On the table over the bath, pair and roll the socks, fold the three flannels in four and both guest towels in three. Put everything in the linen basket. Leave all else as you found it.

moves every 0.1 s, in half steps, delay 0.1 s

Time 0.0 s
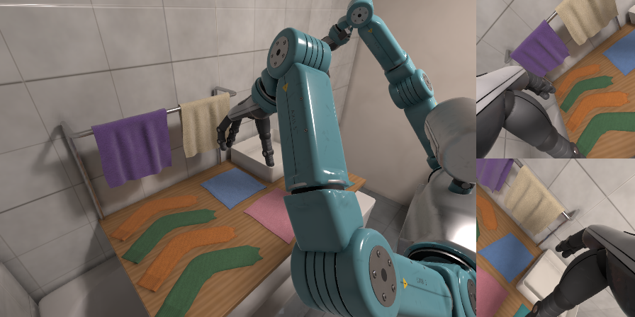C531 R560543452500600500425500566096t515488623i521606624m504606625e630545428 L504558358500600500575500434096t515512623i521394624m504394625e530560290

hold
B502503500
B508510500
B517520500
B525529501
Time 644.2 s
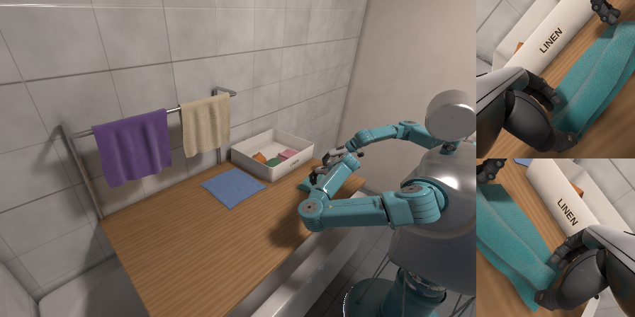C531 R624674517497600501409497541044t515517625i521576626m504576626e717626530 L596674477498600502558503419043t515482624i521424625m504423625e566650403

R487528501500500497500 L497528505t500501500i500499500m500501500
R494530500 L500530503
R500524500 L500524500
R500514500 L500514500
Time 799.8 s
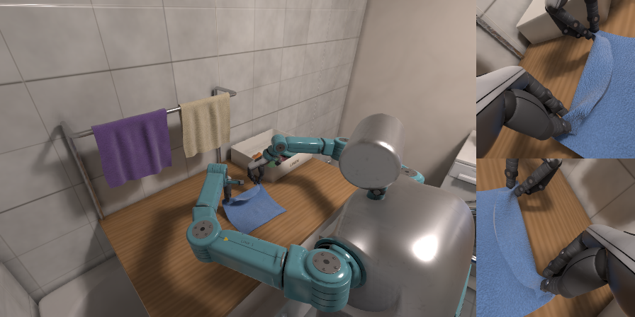C531 R519667479504600493402505518001t514534626i521550626m504551626e613623476 L487667450507600496499496400003t515467626i521448626m504449627e477624356

R506490489500502500500 L503490492500502500500
R508484482500504500500 L504484486500504500500
R510484478500504500500 L505484482500504500500
R513486475500504500500 L508488479500504500500
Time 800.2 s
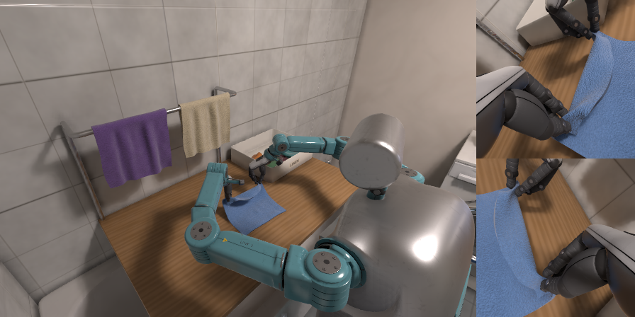C531 R521664475503600493402505520001t514534626i521550626m504551626e615621476 L487664447507600496497496400003t515467626i521448626m504449627e476623354

R516490473500506500500e515488505 L513490478499506499500
R519496470500506500500e518490505 L514494477499506499500
R520500471499504499500 L514500477500506500500
R523502472499504499500 L517502477
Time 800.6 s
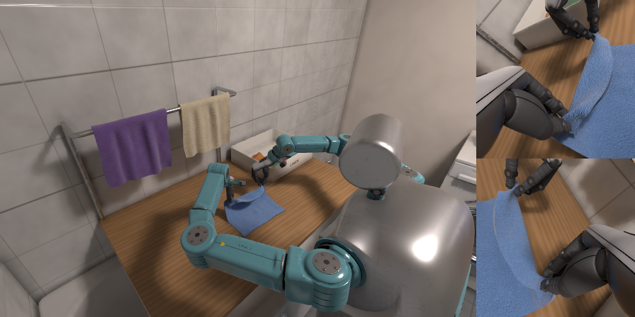C531 R525663469503600493403505524001t514534626i521550626m504551626e619620477 L490663442507600496493496400003t515467626i521448626m504449627e474623350

R523502472500504500500 L518502478500504500500
R521504473500504500500 L520504477499504499500e494496481
R520508474 L518508476
R519512473 L518512476
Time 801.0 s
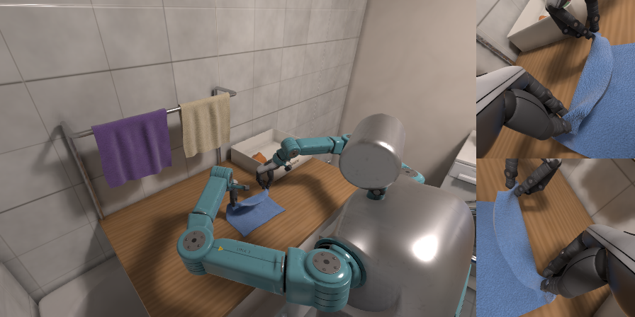C531 R529664463503600493404505526001t514534626i521550626m504551626e622620478 L494664437507600495491496401003t515467626i521448626m504449627e473623346

R518516476 L518516476
R517518477 L520518477
R517520477 L517520477
R517522477499500499500 L517522477
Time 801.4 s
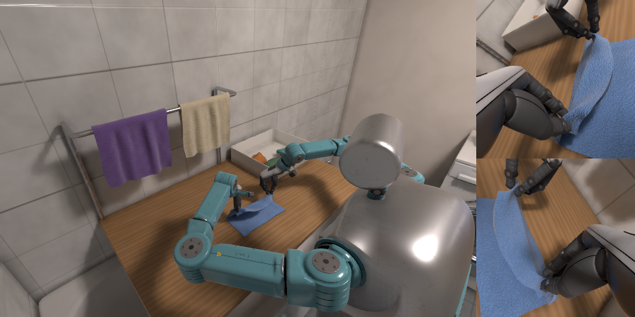C531 R533668458503600493404505526001t514534626i521550626m504551626e625622478 L498668432507600495491496400003t515467626i521448626m504449627e472625341

R515522478 L515524478
R515524478497500500500 L517524480496502498500
R515524481496500498500 L515524481
R512522484497500497500 L514522482497500497500
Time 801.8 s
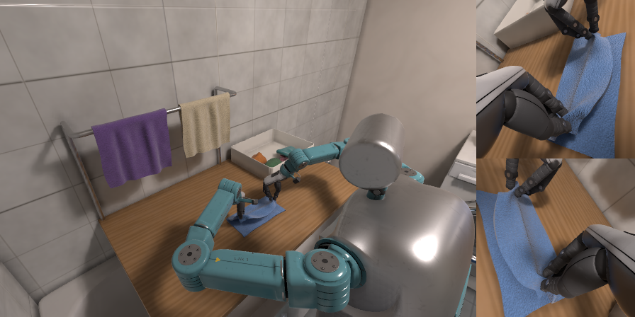C531 R536673453504600491404506526001t514534626i521550626m504551626e627625478 L502673428507600493490494401003t515467626i521448626m504449627e471628338

R511520485497500497500 L511520485
R508516488 L508516491499500499500
R505512493 L506510495
Re500496500 L504506496
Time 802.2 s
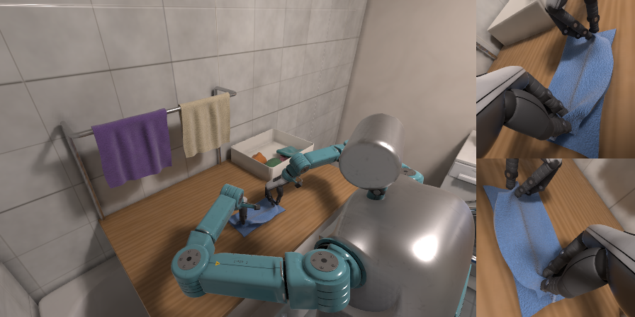C531 R538676451505599490404507526001t514534626i521550626m504551626e627627478 L503676425509599493490493401003t515467626i521448626m504449627e471630337

R501502499
hold
hold
R499498501 L499498501
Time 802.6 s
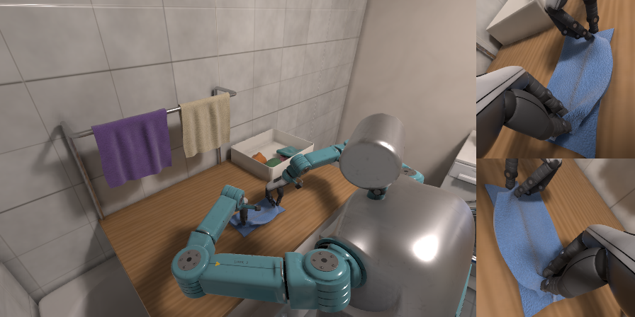C531 R538677451505599490404507526001t514534626i521550626m504551626e627626478 L504677425509599493490493401003t515467626i521448626m504449627e471630337

R499496501t501508497i500499499m500502499 L499496501t501491497i499502499m500500498
R500494503t501496499i501512501m500513500 L499494501t500503498i500489500m500488499
R500494503t501488499i500519501m500517500 L499494501t500511499i500486499m500484499
R500494503t501486500i500521500m500516500 L497494503t500513499i500481499m500481499
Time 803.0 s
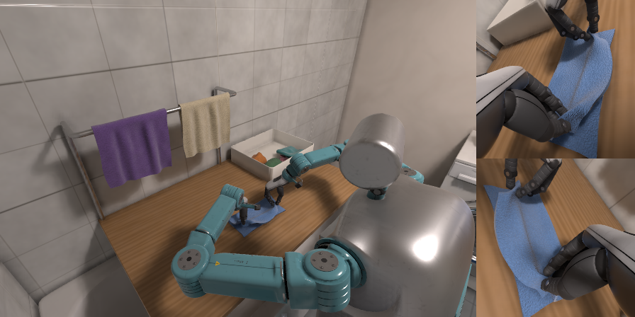C531 R538676451505599490404507526015t515531625i521560626m504562625e627625478 L503676425509599492490493401015t515470624i521440626m504439626e471629337

R500496503i500512499m500511500 Lt500510500m500489499
R500496503t500496500m500505500 L499496501t500504500i500493500m500495500
R499496501 L497494500i500499500
R499496501 L496494501
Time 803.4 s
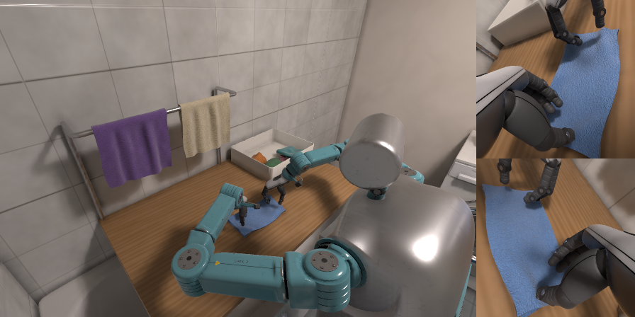C531 R538675452505599490404507526036t515521625i521572625m504572625e627625478 L503675425509599492490493401036t515479624i521427625m504428625e471629337

R500496503 L497496503
hold
hold
hold
R503488503501500501500t500496500i500505500m500505500 L497488497501500501500
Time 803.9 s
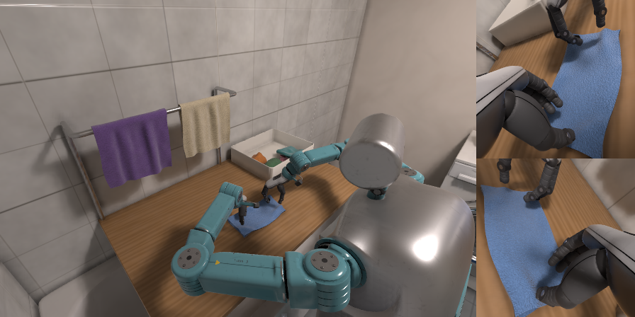C531 R538674452505599490404507526036t515521625i521572625m504572625e627625478 L502674426509599492490493401036t515479624i521428625m504428625e471628337

R508472506505500503500t500495500 L493474495504500504500
R512458511509500508500m500504500 L488460492509500508500
R515454514511498509500 L482456486512500508500
R516468515509488508500 L474462480512508505500e492480461
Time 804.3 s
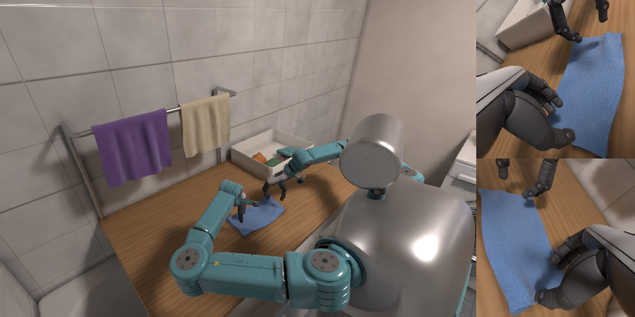C531 R540668454501600495404502526045t515517625i521577625m504577625e631622479 L500668425505600497490498400036t515479624i521428625m504428625e470626333

R515484514505478506500 L467474476511518503500
R512494513504472504500 L462484470510524502500
R511498512503468503500 L458488465510526499500
R511498509501468504500 L455490462509526498500
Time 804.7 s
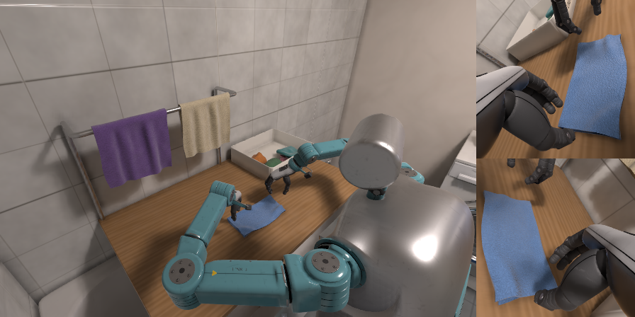C531 R543664457497600499401497510046t515516625i521577625m504577625e638621479 L493663419503600505477506403036t515479624i521428625m504428625e469624322

R509498508501468504500e520494498 L453494459509526498500
R507500507501468501500 L453496459510526499500
R505500506501468501500 L451498458510526499500
R504500504501468501500 L450500459506528497500
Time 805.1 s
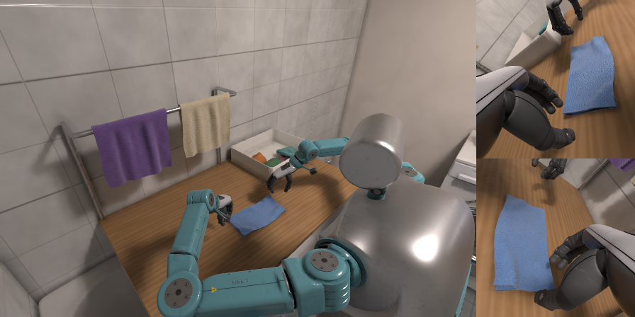C531 R544664459496600499401495486046t515516625i521577625m504577625e641621479 L483661411506599512459513410036t515479624i521428625m504428625e470625313

R503500503500468500500 L448500460503530497500
R503502503499470499500 L447500462503530497500
R503502503500470500500 L446502460504528496500
R501502501501470499500 L447502462504528496500
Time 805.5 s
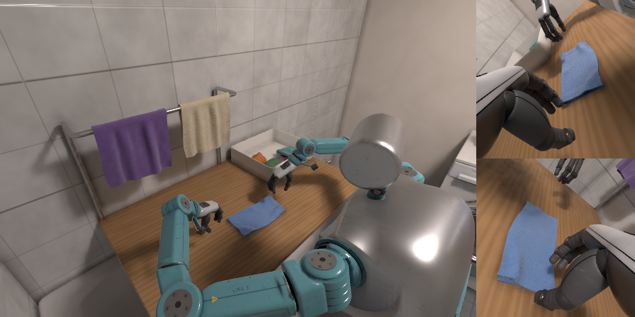C531 R545664459495600498407495464046t515516625i521577625m504577625e640622479 L472661402511598514441518421036t515479624i521428625m504428625e471627312

R500502503501472499500 L448500463503526497500
R500502503500476497500 L451500466501524499500e496494520
R501504501500480497500 L458500471501522499500
R500502500500484500500 L467500478501516499500
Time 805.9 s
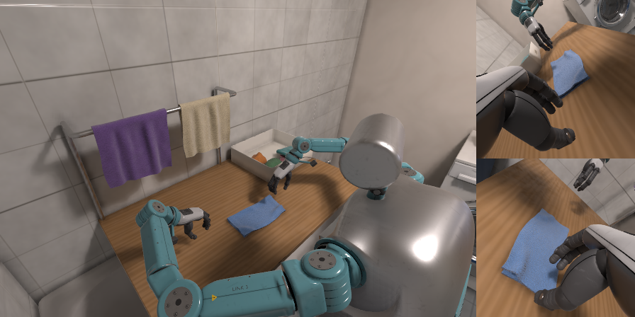C531 R545665460497600498416496446046t515516625i521577625m504577625e636623479 L461661395516598514428522434036t515479624i521428625m504428625e470627316

R500500500500488500500 L478500485500510500500
hold
L497500497500502500500
L500502500
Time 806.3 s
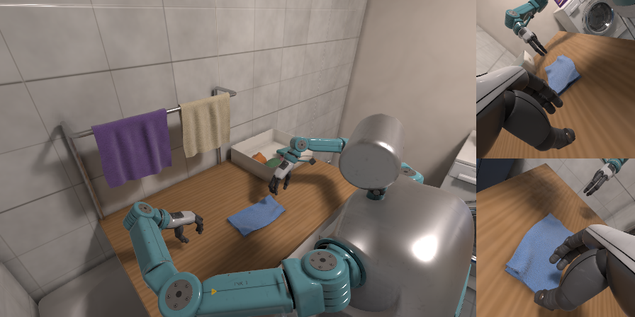C531 R545665460497600498420496440046t515516625i521577625m504577625e635624479 L458661392518597514424522439036t515479624i521428625m504428625e470627317

hold
hold
hold
R493506495
R486512491e489498499
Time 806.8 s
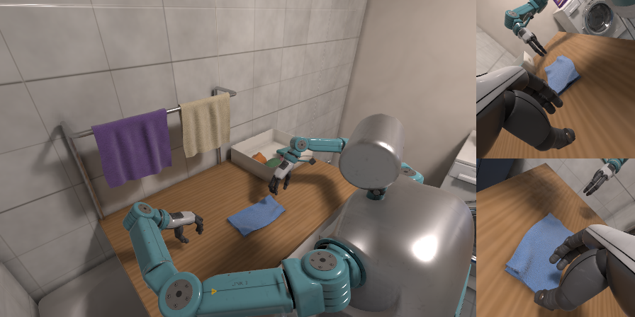C531 R545665460497600498420496440046t515516625i521577625m504577625e635624479 L458661392518597514424523439036t515479624i521428625m504428625e470627318

R481518485
R477522483500498500500
R477530483
R478534485
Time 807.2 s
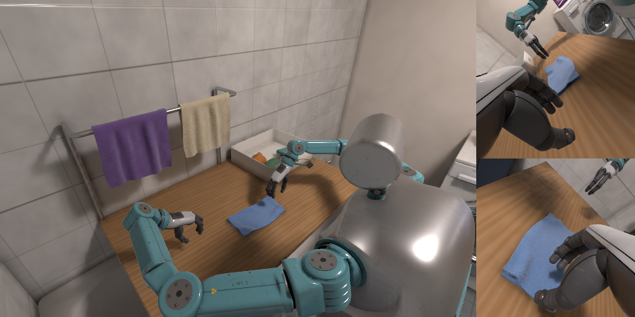C531 R541669457497600498420497440046t515516625i521577625m504577625e630625478 L458661392518597514424523439036t515479624i521428625m504428625e470627318

R482536486501500499500
R485538489
R491536492
R493534495
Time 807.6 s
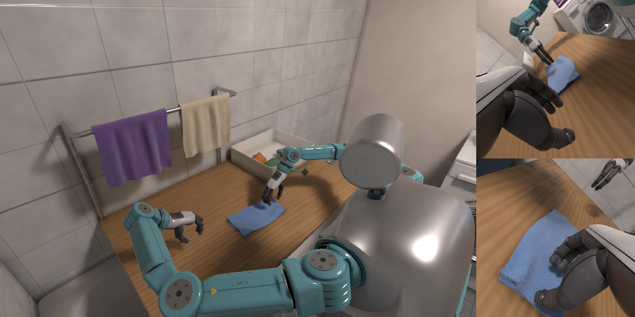C531 R537677454498600498420498440046t515516625i521577625m504577625e626629477 L458661392518597514424523439036t515479624i521428625m504428625e470627318

R497526497
R499518499
hold
R500504500
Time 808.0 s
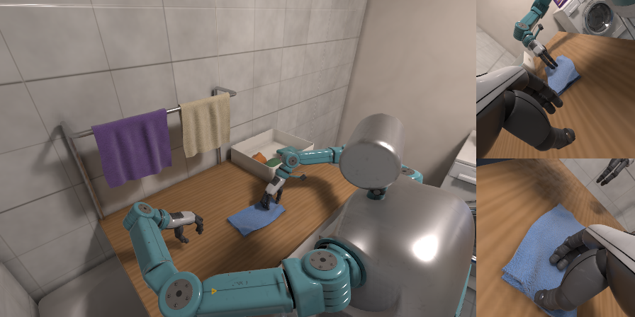C531 R536682454498600498420497440046t515516625i521577625m504577625e626631477 L458661392518597514424523439036t515479624i521428625m504428625e470627318

R500504500500498500500
hold
Rm500501500
Rt500504500i500497500m500498500
R499504499t500506500i500495500m500495500
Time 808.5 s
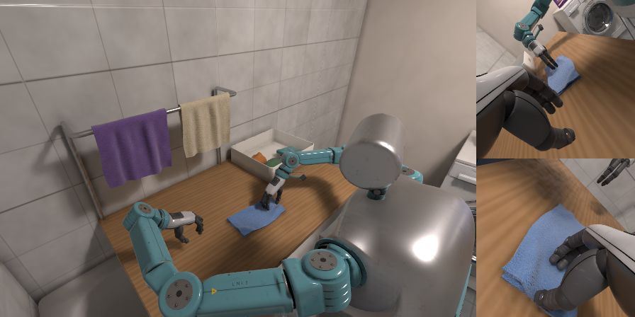C531 R536682454498600498421497439045t515516625i521576625m504577625e626631477 L458661392518597514424523439036t515479624i521428625m504428625e470627318

R497502497
R497502497t500505500i500495500m500495500
R496504496t500505500i500495500m500495500
R496504496t500505500i500495500m500495500
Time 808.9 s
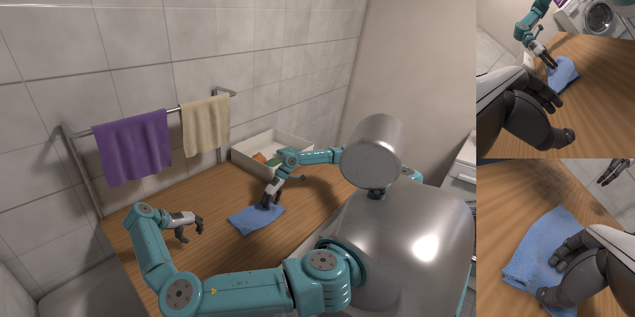C531 R536682453498600498421497439034t515522625i521571625m504571625e625631477 L458661392518597514424523439036t515479624i521428625m504428625e470627318

R497504497t500505500i500495500m500495500
R496502498t500506500i500495500m500495500
R496502498t500506500i500495500m500495500
R497504497t500506500i500494500m500495500
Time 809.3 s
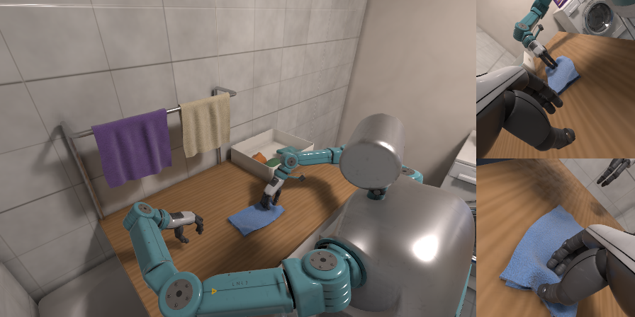C531 R535681452498600498421497439022t515527625i521565626m504565625e624631477 L458661392518597514424523439036t515479624i521428625m504428625e470627318

R497504497t500506500i500494500m500495500
R496502496t500507500i500494500m500495500
Rt500507499i500493499m500495500
R497504497t500508499i500493499m500495500e496494501
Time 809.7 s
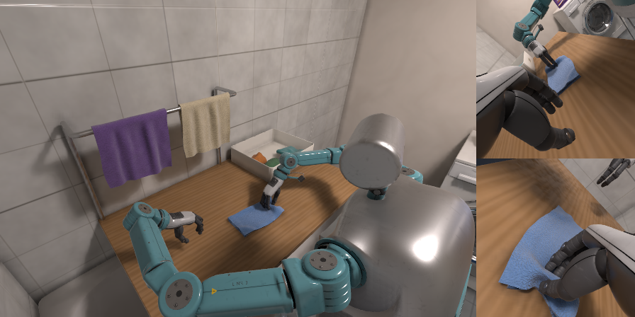C531 R534681452498600498421497439013t515531626i522559626m504560626e623631477 L458661392518597514424523439036t515479624i521428625m504428625e470627318

R495504497t500504499i500493500m500494500
R495502497i499493499m500494499
R497504497i499491498m500493499
R499504499i500491498m500493499
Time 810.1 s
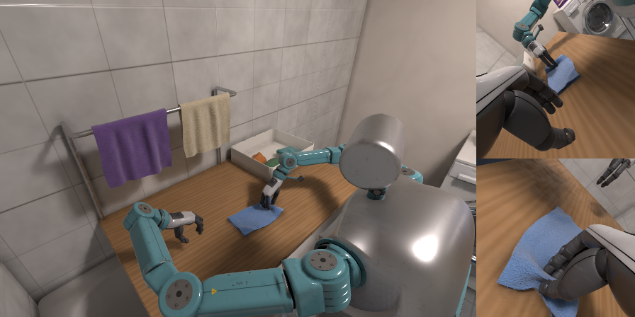C531 R533681451498600498421497439011t514529626i521555626m504555626e622630477 L458661392518597514424523439036t515479624i521428625m504428625e470627318

Ri500496499m500493499
R500504500t501512497i499495498m500497498
Rt502517496i498492497m500496497
Rt502519496i499490497m501495497
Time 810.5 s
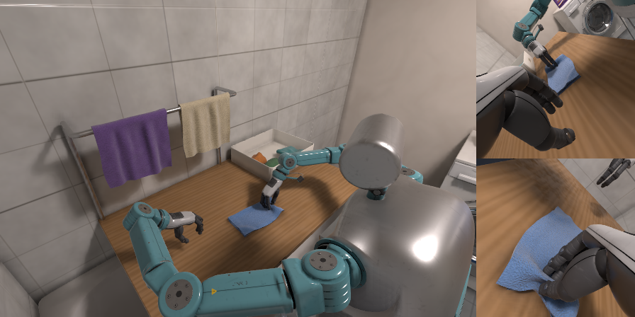C531 R533681451498600498421497439009t513530626i521553626m504554626e622630477 L458661392518597514424523439036t515479624i521428625m504428625e470627318

hold
hold
Ri499491497m500494498
R500502500
R500498500501500499500t503516495
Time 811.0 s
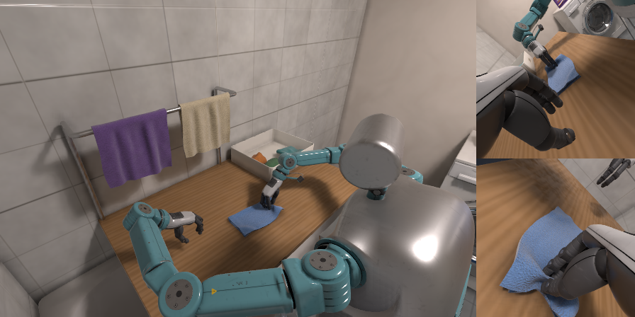C531 R533681451498600498421497439006t512532626i522552626m504553626e622630477 L458661392518597514424523439036t515479624i521428625m504428625e470627318

R499490499503500497500i498491496
R497482497503500495500
R496476496503500495500
R495474497503500495500t504516496i499490497
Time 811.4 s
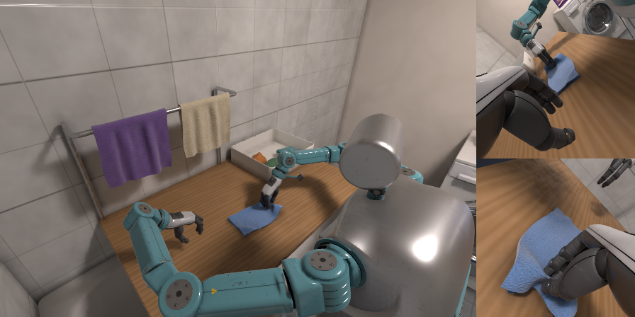C531 R532678450501600501421501439005t512532625i521552626m504553626e620628477 L458661392518597514424523439036t515479624i521428625m504428625e470627318

R495474497504500496500
R496480498504500496500
R499488499
R499496499
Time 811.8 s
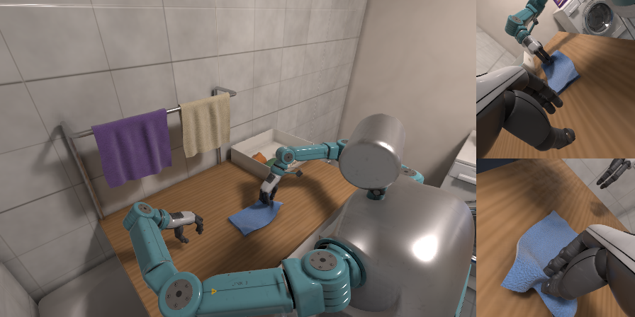C531 R532674450504600503421505439005t512532626i521552626m504553626e618625477 L458661392518597514424523439036t515479624i521428625m504428625e470627318

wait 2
R500498500
R499494499502500496500
R493486495505500493500
R488480492508500491500
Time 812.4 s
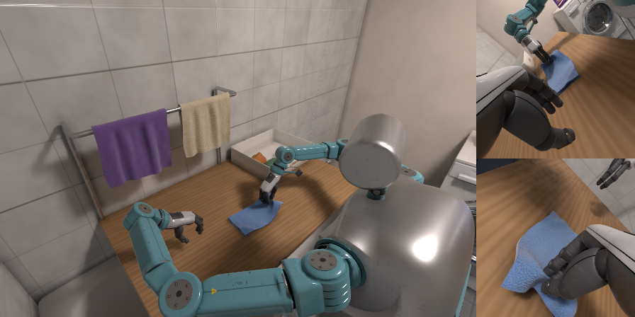C531 R532673450506600504421507439005t512532626i521552626m504553626e616624476 L458661392518597514424523439036t515479624i521428625m504428625e470627318

R485476489509500489500
R481476485511500488500
R478478482511500485500
R474482480511500485500
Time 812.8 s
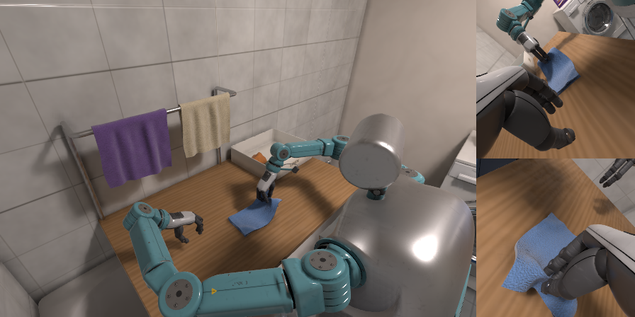C531 R528668447514598511422518440005t512532626i521551626m504553626e607618474 L458661392518597514424523439036t515479624i521428625m504428625e470627318

R472484477512500487500
R472490477512500487500e445472471
R472492477511500488500e445474469
R472494477511500488500
